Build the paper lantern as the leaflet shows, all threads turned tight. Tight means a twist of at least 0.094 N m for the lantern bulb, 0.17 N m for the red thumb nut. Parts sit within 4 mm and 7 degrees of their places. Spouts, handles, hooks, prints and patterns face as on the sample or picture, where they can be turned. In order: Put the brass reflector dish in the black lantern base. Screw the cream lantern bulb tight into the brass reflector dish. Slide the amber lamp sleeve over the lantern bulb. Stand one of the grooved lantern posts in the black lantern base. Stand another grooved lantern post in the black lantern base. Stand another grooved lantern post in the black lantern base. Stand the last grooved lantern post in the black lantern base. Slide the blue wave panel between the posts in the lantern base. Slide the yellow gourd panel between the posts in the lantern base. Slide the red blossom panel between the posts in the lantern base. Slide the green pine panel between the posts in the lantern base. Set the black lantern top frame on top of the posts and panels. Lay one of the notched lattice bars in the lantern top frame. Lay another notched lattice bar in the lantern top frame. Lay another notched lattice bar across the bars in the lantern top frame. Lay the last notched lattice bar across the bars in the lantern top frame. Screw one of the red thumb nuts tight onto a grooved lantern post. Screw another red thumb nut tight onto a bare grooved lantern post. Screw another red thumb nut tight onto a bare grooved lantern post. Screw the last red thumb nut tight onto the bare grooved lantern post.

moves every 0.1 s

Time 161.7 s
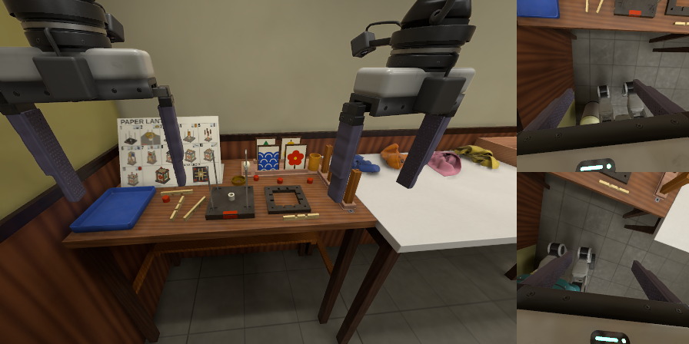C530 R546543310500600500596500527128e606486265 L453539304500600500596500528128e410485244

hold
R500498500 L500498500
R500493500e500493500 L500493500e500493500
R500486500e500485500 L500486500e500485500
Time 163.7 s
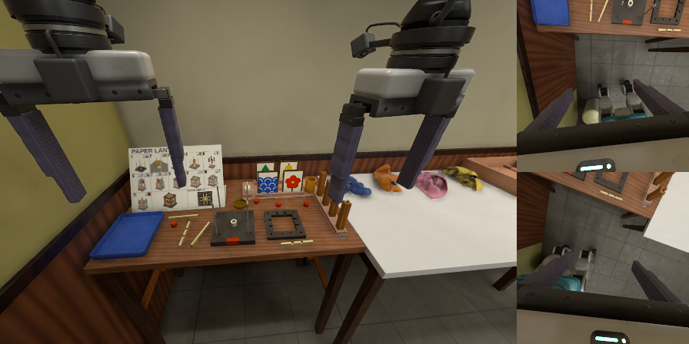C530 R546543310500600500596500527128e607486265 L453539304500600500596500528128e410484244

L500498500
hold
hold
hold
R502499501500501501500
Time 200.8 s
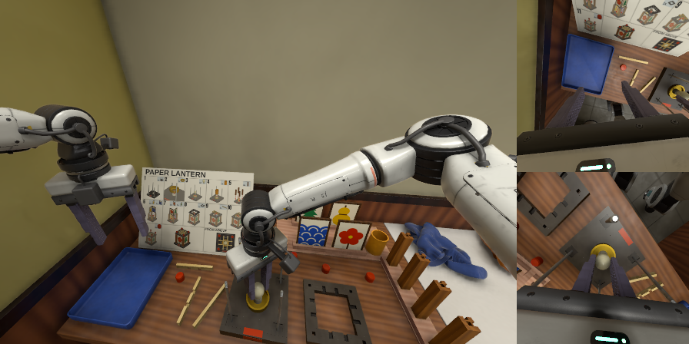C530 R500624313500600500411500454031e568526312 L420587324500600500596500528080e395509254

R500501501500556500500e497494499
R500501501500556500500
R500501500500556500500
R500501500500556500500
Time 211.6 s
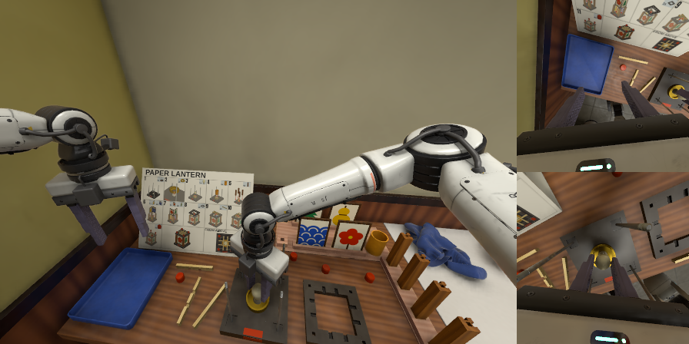C530 R500626313500600501577500437036e569529312 L420588324500600500596500528080e395509254

hold
R500500500500500500497
hold
hold
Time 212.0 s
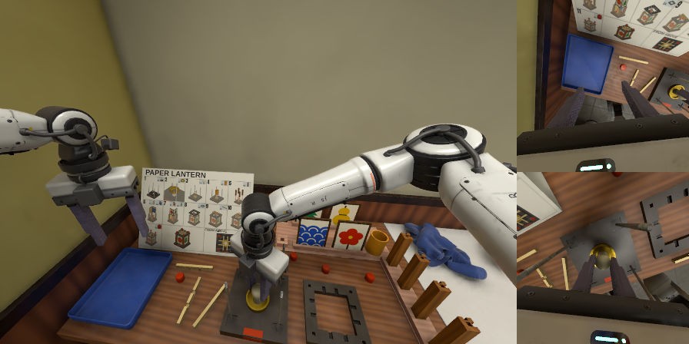C530 R500626313500600500577500437031e569529312 L420588324500600500596500528080e395509254

R500500500500523500500
R500500500500546500500
R500501500500549500500
R500501500500545500500e498498500
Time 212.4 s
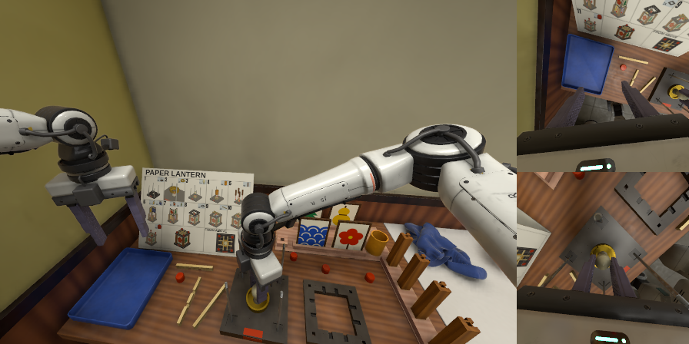C530 R500626313500600500535500406031e569529312 L420588324500600500596500528080e395509254

R500501500500543500500
R500501500500542500500
R500501500500536500500e499496499
R500501500500528500500
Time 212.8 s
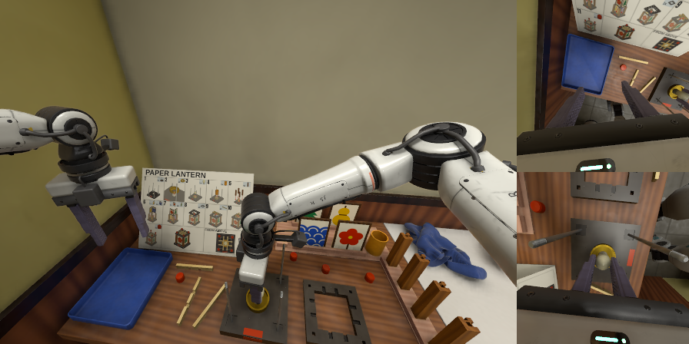C530 R500626313500600500474500403031e568528312 L420588324500600500596500528080e394509254

R500501500500519500500
R500501500500512500500
R500501500500506500500
R500501500500502500500
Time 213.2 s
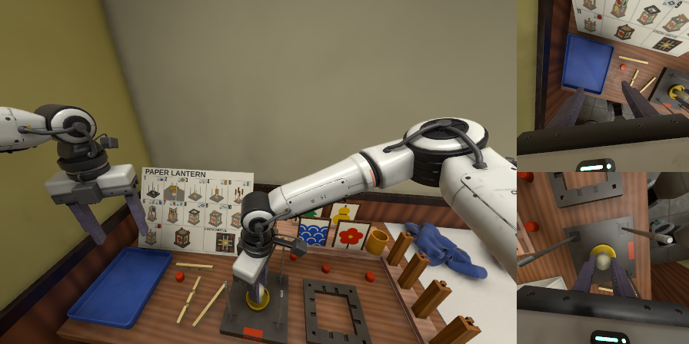C530 R500625313500600500454500411031e568527312 L420587324500600500596500528080e395509254

hold
hold
R500501500500516500500
R500502500500532500500
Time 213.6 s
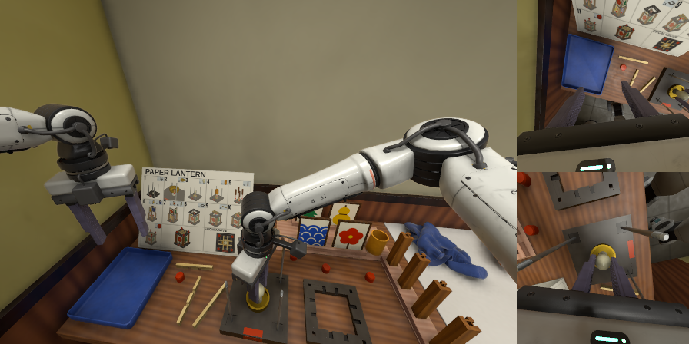C530 R500625313500600500445500417031e568527312 L420587324500600500596500528080e395509254

R500502500500537500500
R500502500500538500500
R500502500500538500500
R500502500500535500500e497496500
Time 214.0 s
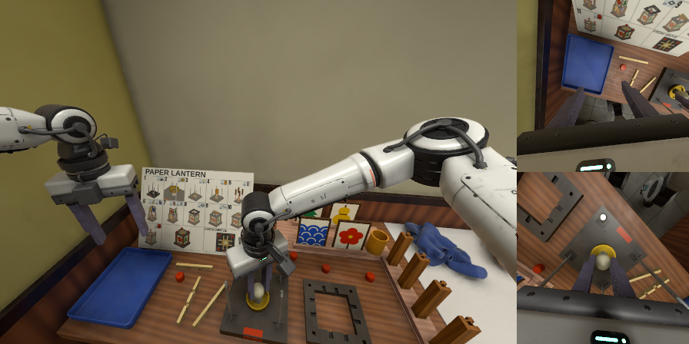C530 R500625313500600500408500460031e568527312 L420587324500600500596500528080e395509254

R500502500500522500500
hold
hold
R500501500500500500500
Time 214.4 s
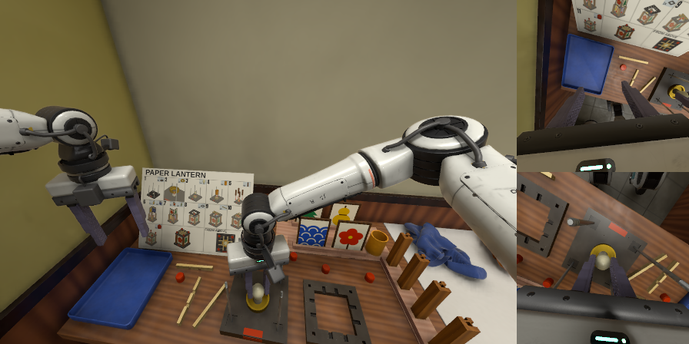C530 R500626313500600500402500479031e568526312 L420588324500600500596500528080e394509254

R500501500500503500500
R500501500500516500500
R500501500500530500500
R500501500500537500500
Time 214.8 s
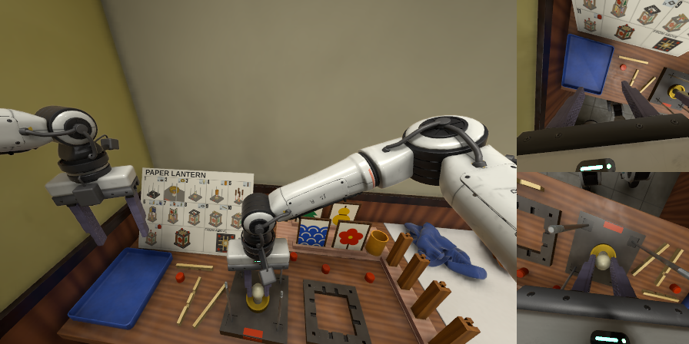C530 R500626313500600500400500503032e568526312 L420588324500600500596500528080e395509254

R500501500500538500500
R500501500500538500500
R500501501500536500500e496495499
R500501501500523499500
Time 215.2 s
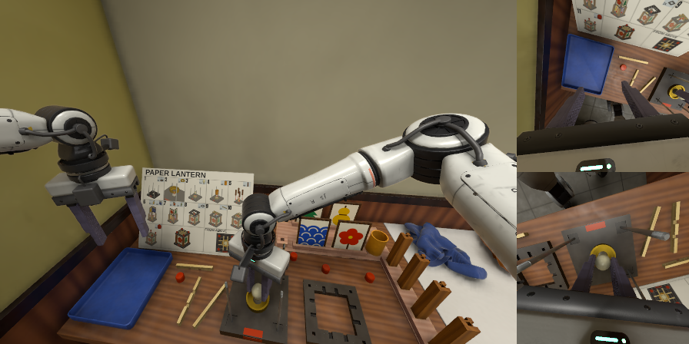C530 R500626313499600500417499556032e567525312 L420588324500600500596500528080e394509254

hold
R500500500500501500500
hold
R500500500500503500500
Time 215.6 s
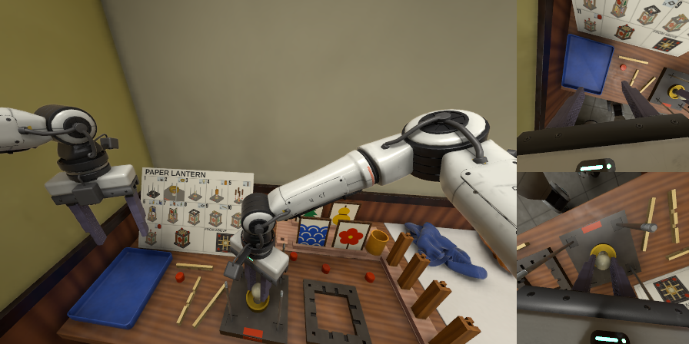C530 R500626313500600500421500562031e567524311 L420587324500600500596500528080e395509254

R500500500500518500500
R500500500500535500500
R500500500500542500500
R500500500500540500500
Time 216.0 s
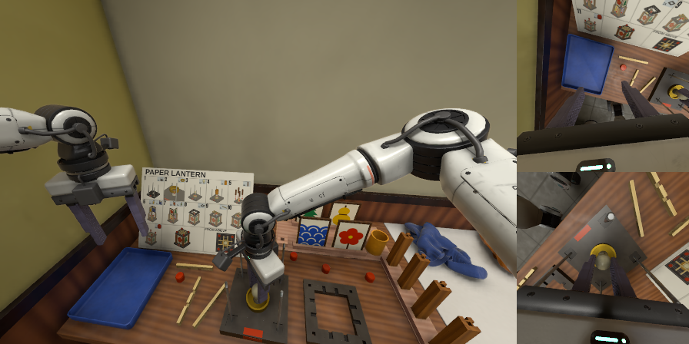C530 R500626313500600500455500589031e566524311 L420587324500600500596500528080e395509254

R499500500500525500500
R499500500500509500500
hold
hold
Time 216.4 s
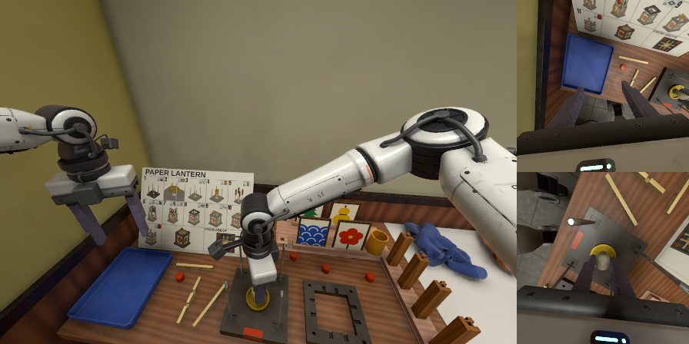C530 R500626313501600500476500597031e566523311 L420587324500600500596500528080e395509254

R500500500500500501509
hold
hold
hold
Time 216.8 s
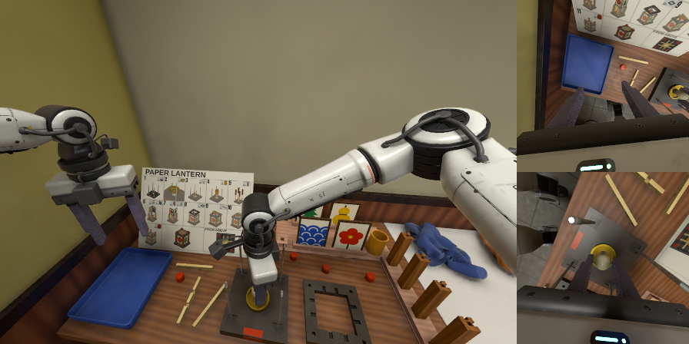C530 R500626313500600500476500597040e566523311 L420587324500600500596500528080e395509254

hold
hold
R500500500500487500500
R500499500500465500500
R500499500500450500500
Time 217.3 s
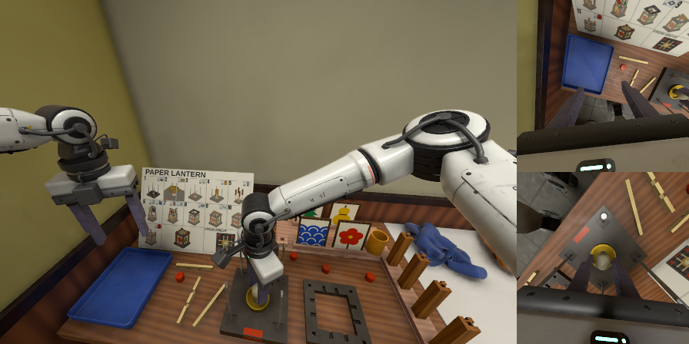C530 R500626313500600500444500583040e567524312 L420587324500600500596500528080e395509254

R500499500501444500500e500500500
R500500500501443500500
R500500500500443500500
R501500500500442500500
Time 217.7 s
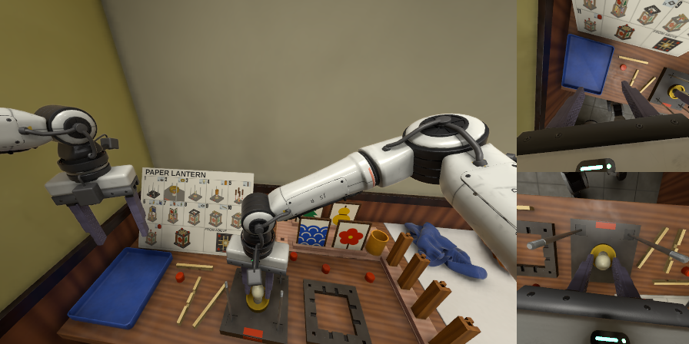C530 R500626313500600500400500510040e568526312 L420588324500600500596500528080e395509254

R500500501500442500500
R500500500500443500500e500501500
R500500500500443500500
R500500499500442500500
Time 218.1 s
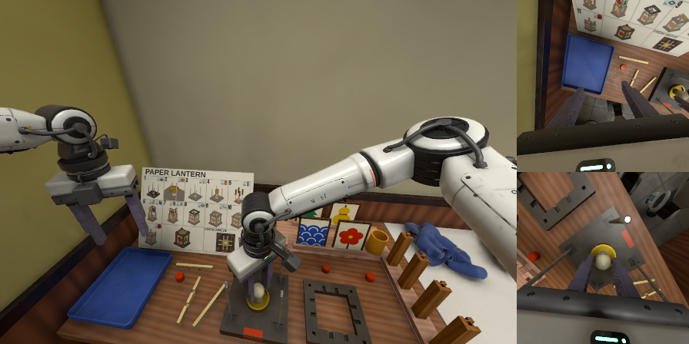C530 R500625313500600500429500429040e568527312 L420587324500600500596500528080e395509254

R500500500500442500500
R500500500500453500497
R500500500500471500496
R500500500500486500500
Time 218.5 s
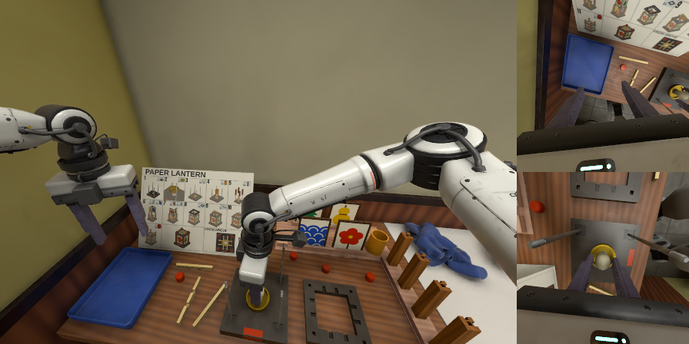C530 R500625313500600500482500402040e569529312 L420587324500600500596500528080e395509254

R500500500500495500500e498497500
hold
R500500501500500500497
hold
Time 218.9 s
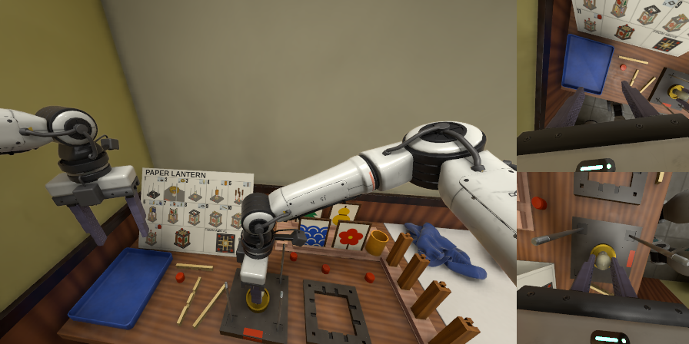C530 R500626313500600500484500401033e569528312 L420588324500600500596500528080e395509254

R500500500500500500497
hold
hold
R500501500500517500497
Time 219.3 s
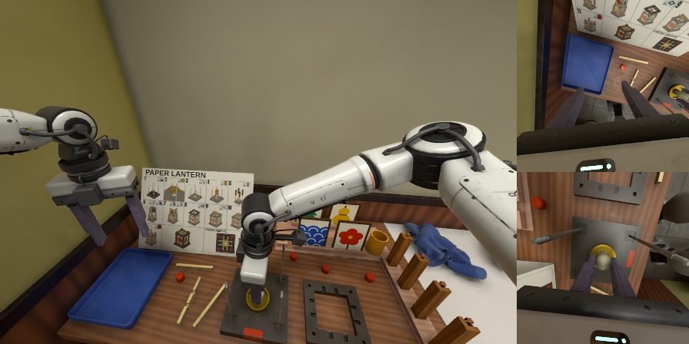C530 R500626313500600500481500402031e569528312 L420588324500600500596500528080e395509254

R500502500500533500500
R500502500500538500508
R500502500500539500500
R500502500500539500500e498498500
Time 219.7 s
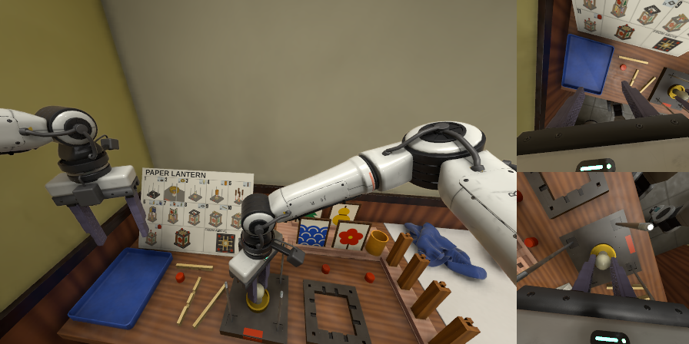C530 R500626313500600500431500428031e569528312 L420588324500600500596500528080e395509254

R500502500500537500500
R500501499500523500500
hold
hold
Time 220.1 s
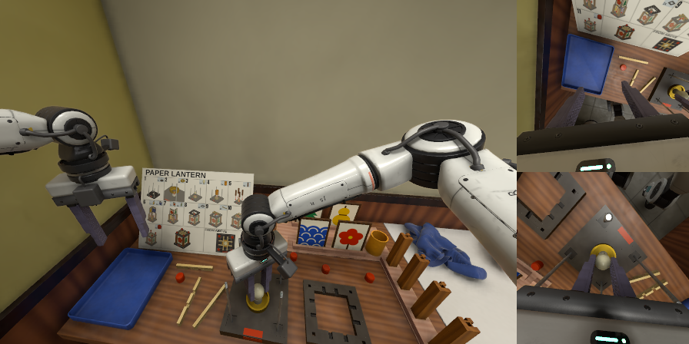C530 R500627313500600501414500449031e568528312 L420588324500600500596500528080e395509254

hold
hold
R500501500499517500500
R500501500499533500500e498496499
R500501500500538500500
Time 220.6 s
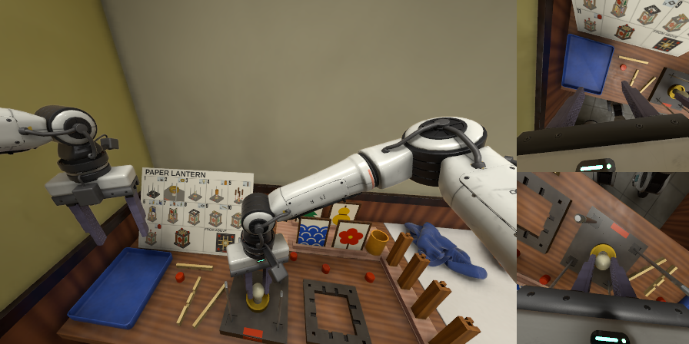C530 R500626313500600500402500479032e568526312 L420587324500600500596500528080e394509254

R500500500500538500500
R500500500500538500500
R500500500500536500500
R500500500500523500500
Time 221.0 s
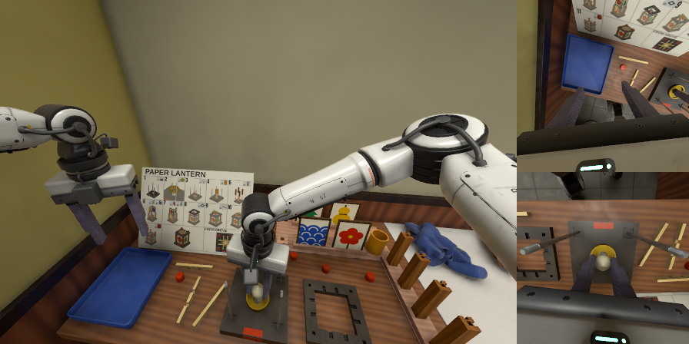C530 R500626313500600500405500531032e568526312 L420587324500600500596500528080e395509254

hold
hold
R500500501500517499500
R500500501500533499500
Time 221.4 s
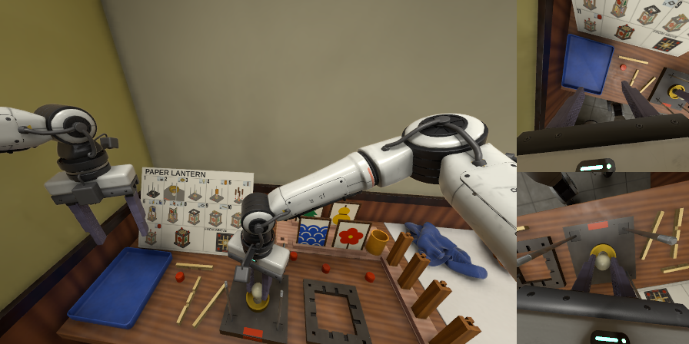C530 R500626313500600500413500550032e567526312 L420587324500600500596500528080e395509254

R500500500500538500500
R500500500501538500500
R500500500500538500500e497493499
R500500500500536500500
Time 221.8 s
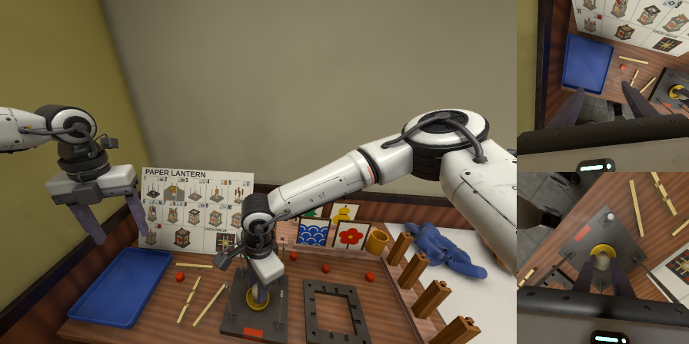C530 R500626313500600500455500589031e567524312 L420587324500600500596500528080e395509254

R500500500500523500500
hold
hold
R500500500500500500510
R500500500500500500509
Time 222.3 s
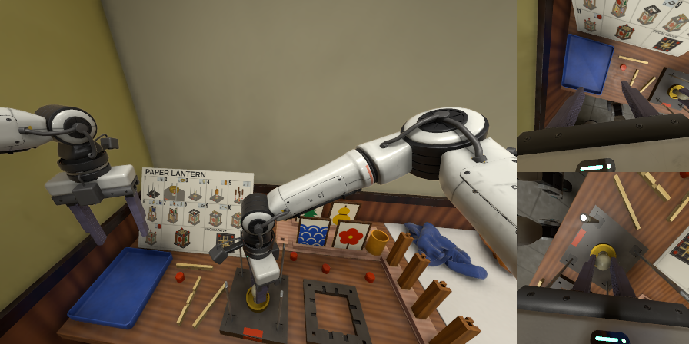C530 R500626313500600500466500594031e566523311 L420587324500600500596500528080e395509254

hold
hold
R500500500500497500500
R500499500500477500500
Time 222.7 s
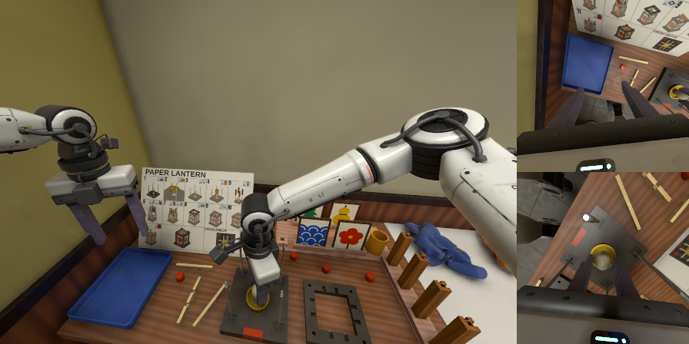C530 R500626313500600500460500592040e566523311 L420587324500600500596500528080e395509254

R500499500500456501500
R500499500500446501500
R500500500500443500500
R500500500500442500500e500503501
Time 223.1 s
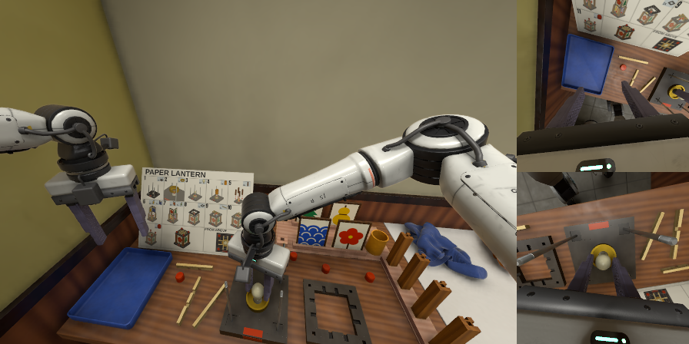C530 R500626313500600500405500532040e568526312 L420587324500600500596500528080e395509254

R499500500500442500500
R500500500501443500500
R501500500500443500500
R500500500500442500500e500502500
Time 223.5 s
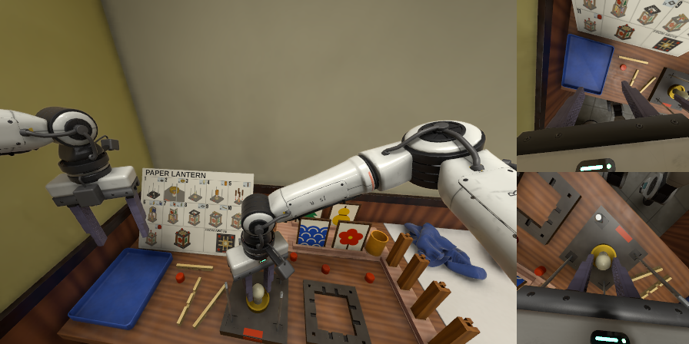C530 R500626313500600500415500447040e568528312 L420588324500600500596500528080e394509254

R499500500500442500500
R500500500500442500500
R500500500500446500497
R500500500500462500500
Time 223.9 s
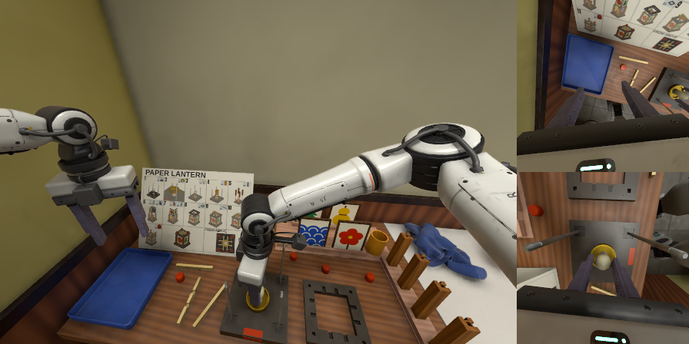C530 R500626313500600500481500402040e569529312 L420588324500600500596500528080e394509254

R500500500500479500496e499499500
R500500500500491500500
R500500500500498500497
hold
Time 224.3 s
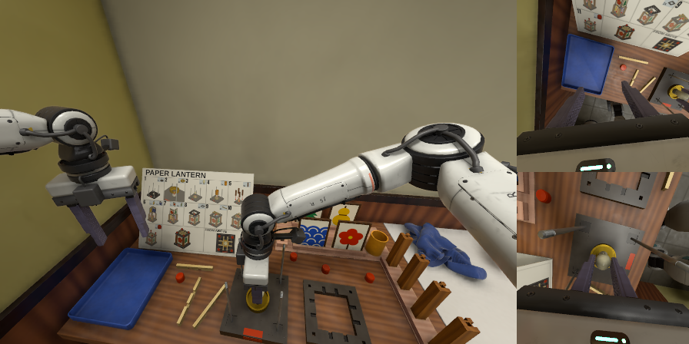C530 R500626313500600501494501400033e569529312 L420588324500600500596500528080e394509254

R500500500500500500497
hold
hold
R500501500500517500500
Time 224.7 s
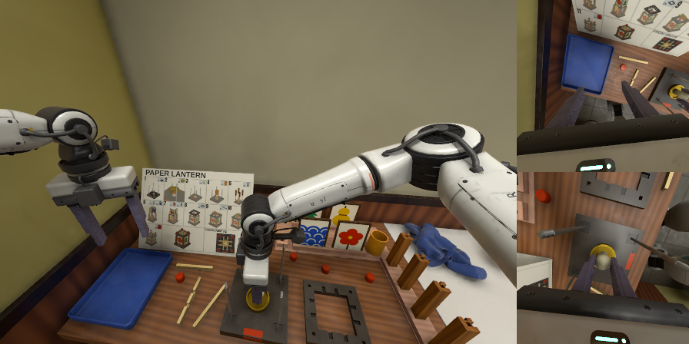C530 R500626313500600501490501400031e569529312 L420588324500600500596500528080e394509254

R500502500500533500500
R500502500500538500500
R501502500500538500500e499496499
R501502500499538500500
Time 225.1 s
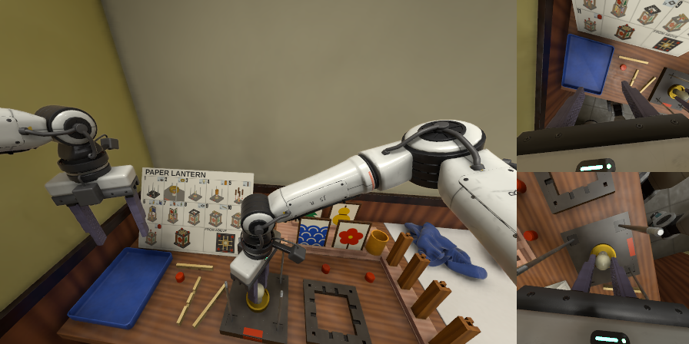C530 R500626313500600500438500422032e568527312 L420587324500600500596500528080e395509254

R500501500499536500500
R500501500500523500500
hold
hold
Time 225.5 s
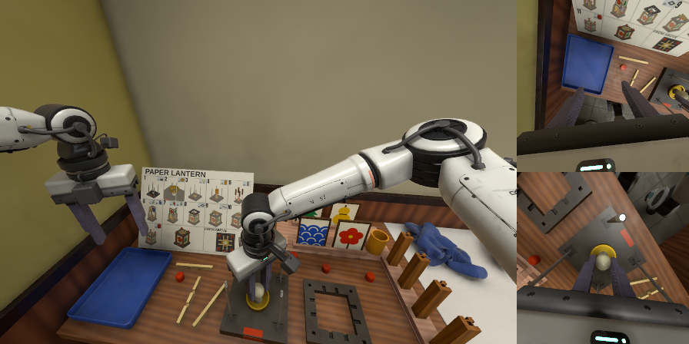C530 R500626313500600500419500441031e568527312 L420587324500600500596500528080e395509254

R500501500500500500497
R500501500500503500496
R500501500500516500508
R500501500500531500500
